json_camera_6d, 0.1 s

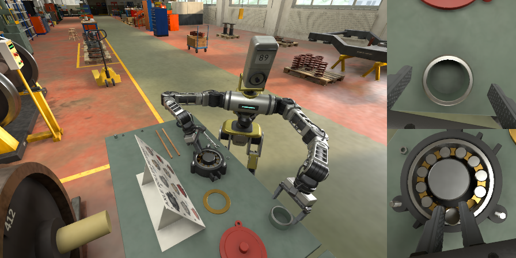R 34 112 987, 40 81 43, -27 55 -79, 21. L 370 322 726, -29 84 46, -34 -54 77, 103. Base. Camera 774, 0 -82 -58
{"right": {"position": [0.034, 0.112, 0.987], "rotation": [0.877, -0.203, -0.436, -0.266, 0.551, -0.791], "gripper": 0.021}, "left": {"position": [0.370, 0.322, 0.726], "rotation": [-0.894, -0.071, -0.442, -0.338, -0.541, 0.770], "gripper": 0.103}, "base": [0.000, 0.000, 0.000]}

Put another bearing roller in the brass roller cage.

{"right": {"position": [0.034, 0.120, 0.993], "rotation": [0.875, -0.202, -0.439, -0.270, 0.550, -0.790], "gripper": 0.018}, "left": {"position": [0.370, 0.323, 0.726], "rotation": [-0.894, -0.071, -0.443, -0.338, -0.542, 0.770], "gripper": 0.104}, "base": [0.000, 0.000, 0.000]}
